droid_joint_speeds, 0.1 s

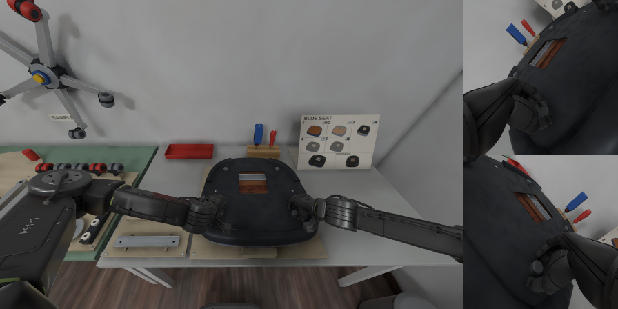R joints 61 75 -94 129 29 -46 60, 420 -237 890, 3 1 -100, 95 31 3, 38, tips 12 14 104, 20 64 105, 5 65 106, -8 34 56, -18 33 50. L joints 76 35 -109 126 23 -72 90, 419 42 890, 4 0 -100, -95 31 -4, 14, tips 13 -26 104, 20 -52 105, 5 -53 105, -8 -33 51, -17 -33 46. Torso joints 762. Base. Head 0 42. Camera 136 -1 1439, 74 0 -67, 0 -100 0

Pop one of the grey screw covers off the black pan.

[0.00, 0.00, 0.00, -0.01, -0.01, 0.00, 0.00, 0.53, 0.000, 0.000, 0.000, 0.000, 0.000, 0.000, 0.000, 0.000, 0.000, 0.000, 0.000, 0.000, 0.000, 0.000, 0.000, 0.15, -0.02, -0.10, 0.05, 0.07, 0.01, 0.09, 1.00, -0.001, -0.016, -0.013, 0.000, 0.000, 0.000, 0.000, 0.012, -0.005, 0.000, 0.000, 0.000, -0.002, 0.000, -0.011, 0.002, 0.000, 0.000, 0.00, 0.00, 0.00]
